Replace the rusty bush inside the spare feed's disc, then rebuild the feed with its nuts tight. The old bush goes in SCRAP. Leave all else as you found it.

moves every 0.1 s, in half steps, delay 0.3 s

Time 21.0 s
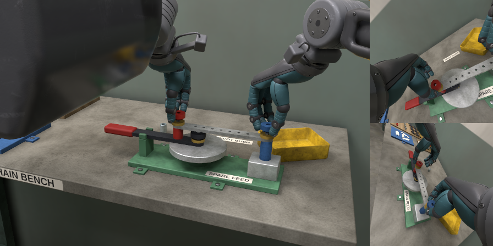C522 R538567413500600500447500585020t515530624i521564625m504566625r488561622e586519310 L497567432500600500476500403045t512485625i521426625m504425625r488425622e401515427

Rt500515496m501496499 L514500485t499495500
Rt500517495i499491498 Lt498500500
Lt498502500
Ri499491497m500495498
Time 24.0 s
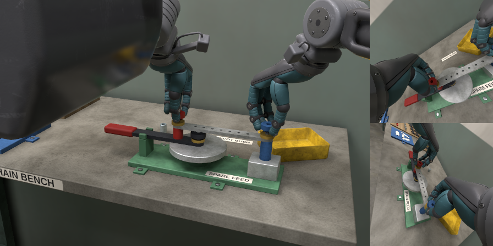C522 R538566413500600500447500585019t515530624i521563625m504566625r488561622e586519310 L497566429500600500476500403020t515471624i522437626m503437625r488443622e401516427

hold
R502474501 L500478500
R503454503 L501456502
R502450514 L505446511
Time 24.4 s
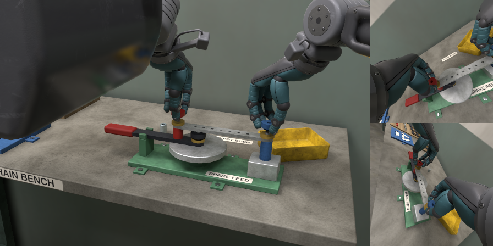C522 R538566413500600500447500585019t515531624i521563625m504566625r488560622e586519311 L497565429500600500476500403020t515471624i522437626m503437625r488443622e401515428

R502466527500498500500t500511497i499494499m501495498 L504460522
R503494551 L507490544500502500500
R507522573500496500500 L511522565500504500500e495492504
R508542589500494500500t501511497 L515544585500506500500e496498501
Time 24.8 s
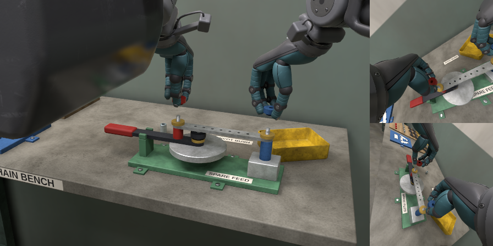C522 R538558415500600500447500585018t514531624i521563625m503566625r488560622e587517312 L497557430500600500476500403020t515471624i522437626m503437625r488443622e402513428

R509546598500494500500t502513497i500493498m500494498 L518550595500506500500e502500499
R510548603500494500500t502514496i500492498m500493498 L519554597500506500500e508506498
R510548603502494499500t502516495i499491497 L519556597500506500500e518506497
R510548602502494499500 L519556597502506499500e522508496
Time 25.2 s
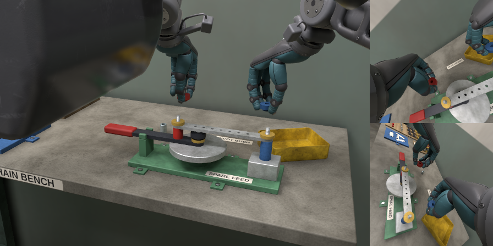C522 R540562429500600500444500583019t513531624i521563626m504567625r488560622e582523324 L500561443500600500473500404020t515471624i522437626m503437625r488443622e401511429

R510546602502496499500 L519554597501506498500e529508493
R511550597501496498500t503516495 L519554597e537510491
R510552587501496498500 L517552591501504498500e543510489
R507564556 L513558565502504499500e540514486
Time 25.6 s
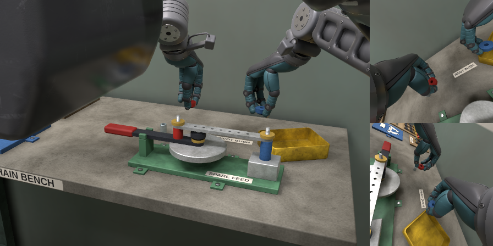C522 R542572450499600500441500581018t514531624i521563625m504566625r488560622e573528342 L503572463499600500469500405020t515471624i522437626m503437625r488443622e404512429

R502572529 L507562536t502484495m501504499
R502566506500500500500 L503556511
R502546499t501512497i500493498m501494498 L501544502t501488497i499509497m501503499
R502520501t500504499i500498499m500498499 L502522501t500496499i500503499m500502499
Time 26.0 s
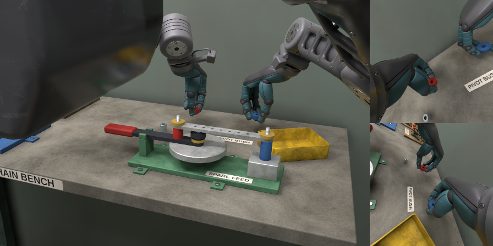C522 R543581465500600500439500579018t514531624i521563625m504566625r488560622e562528358 L506582478500600500467500406020t515471624i522437626m503437625r488443622e412514427

R502506501502500499500t500499500i500501500m500501500r500501500 Lt500501500i500499500m499499500r500499500
Rt500497500i500504500m500503500r500504500 Lt500503500i500497500m499497500r500496500
R499502498t500495500i500505500m500505500r500506500 Lt500505500i500495500m500495500r500494500
Rt500488500i500512500m500511500r500514500 Lt500510500i500488499m500491500r500487500
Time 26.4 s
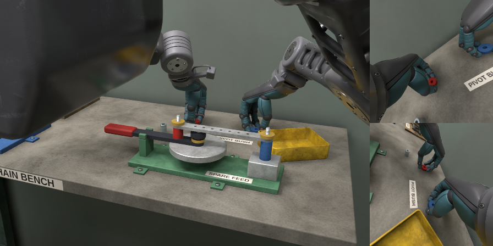C522 R543591466500600500439500579020t514530624i521563625m504567625r488560622e558530360 L507591480500600500467500406021t515472624i522436626m504436625r488443622e416518424

Rt501487500i500512500m500509500 Lt500507500i499491499r500489500
Rt501489500i500510500 Lt500503500i499495500m500495500r500489500
hold
Rt500501500 Li500501500
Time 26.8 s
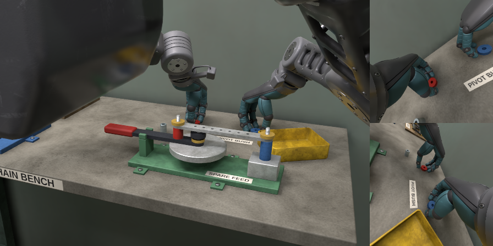C522 R543591466500600500439500579036t514523624i521572625m504575625r488570622e558530360 L507591480500600500467500406037t515480624i522427626m503429625r488433622e416518424

Rt500503500i500501500m501501500
Rt500504500
Rt500510499i500495500m500498500
Rt501516497i500491499m500495499
Rt501517497i500490499m500494499
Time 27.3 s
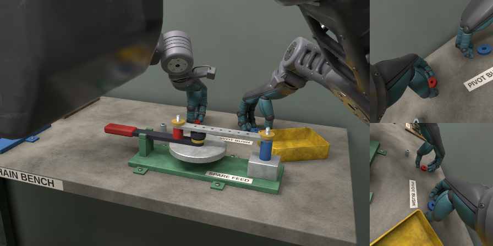C522 R543591466500600500439500579046t515517624i521579625m504578625r488575622e558530360 L507591480500600500467500406040t515481624i521426625m504426625r488425622e416518424

Rt500494501i500500501m500499500
Rt499488502i500504501m500501501
Ri500506501
L499500498
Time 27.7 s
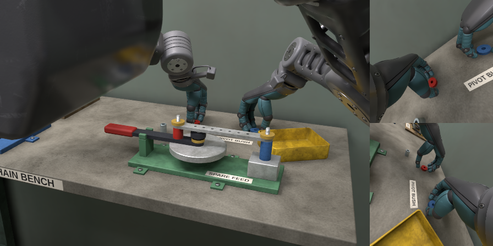C522 R543591466500600500439500579023t516533622i521570624m504573624r488575622e558530360 L507591480500600500467500406040t515481624i521426625m504426625r488425622e416518424

Ri500504500
hold
hold
hold
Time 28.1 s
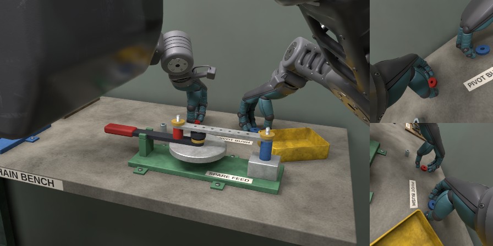C522 R543591466500600500439500579039t515520624i521574625m504575625r488575622e558530360 L507591479500600500467500406040t515481624i521426625m504426625r488425622e416518424

R500478500 L498478499
R499454498t500502500i500497500m500497500r500498500 L493456496
R496430495t501506500m500498500 L476442482500506500500
R491426484500504500500t501513498i500493499m500497499 L455446463500510500500e422478524
R482440468501518502500t500501500i500499500m500499500r500499500 L433454445498514501500e399478520
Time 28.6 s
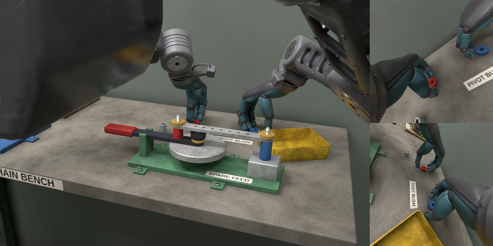C522 R543589465500600500439500579041t515520624i521576625m504574625r488575622e558530360 L506588479500600500467500406040t515481624i521426625m504426625r488425622e415517424

R471460452499530504500t499496500i500499500 L422462436498516501500e393482512
R466470441499538504500t499493501 L419464433498516501500e392484503
R462470436502538506500 L417464431498516501500e393480497
R461468432502540506500 L417462433498518501500
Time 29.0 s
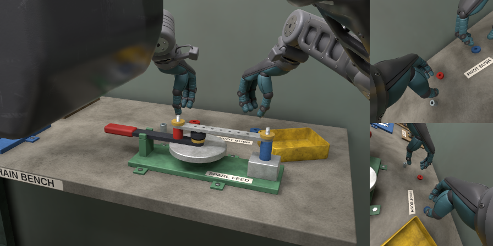C522 R542577462500600501443499582028t516528623i521571625m504572625r488573622e564528355 L499579473500600501461501408040t515481624i521426625m504426625r488425622e401513428

R461468432500540506500 L417462433498518501500
R459468433500540506500 L420464434498516501500
R459470433499538504500 L425466437498516501500
R460470431499538504500 L439472450498512501500
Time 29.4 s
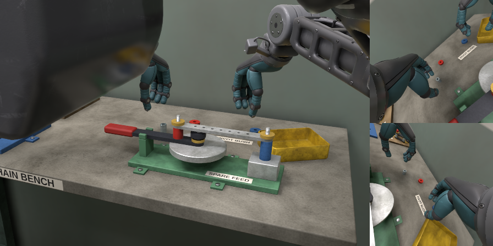C522 R533570448496600502469497595035t515522624i521571625m504572625r488573622e571532341 L480570458500600501449501414040t515481624i521426625m504426625r488425622e379510428

R461470432501540504500 L455480463498510501500
R464470436502540506500e496514472 L478490482e475484493
R463474440500538506500e492514481
R470488450499530504500
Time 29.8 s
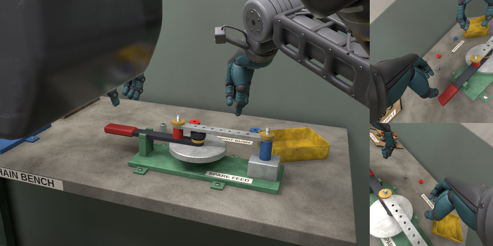C522 R526564436494600503492496600035t515522624i521571625m504572625r488573622e572534331 L467564448500600501442501419040t515481624i521426625m504426625r488425622e361505423

R476508463499520502500
R487528479
R495538491
R499528498
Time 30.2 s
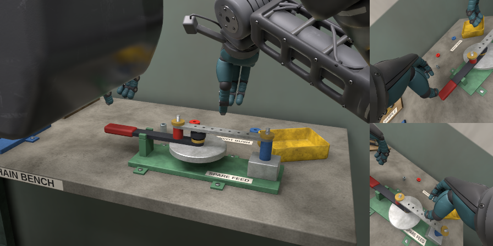C522 R518560423492599506520495598035t515522624i521571625m504572625r488573622e571538326 L465563445500600500440500420040t515481624i521426625m504426625r488425622e358503422

R499512498500500500500
hold
R501500502
hold
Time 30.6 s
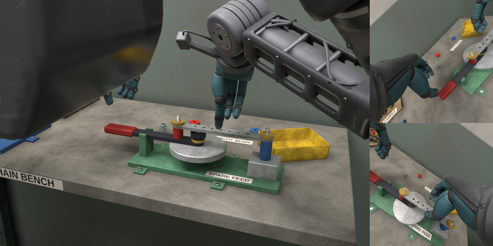C522 R517566421492599506522496598035t515522624i521571625m504572625r488573622e569540323 L465563445500600500440500420040t515481624i521426625m504426625r488425622e358503422

hold
hold
R500514500
R500528500
R499536498
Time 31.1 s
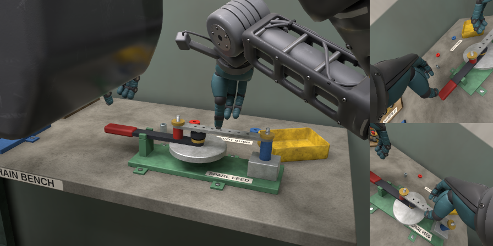C522 R517566421492599506522496597035t515522624i521571625m504572625r488573622e569540323 L465563445500600500440500420040t515481624i521426625m504426625r488425622e358503422

R499530498
R500518500
hold
hold
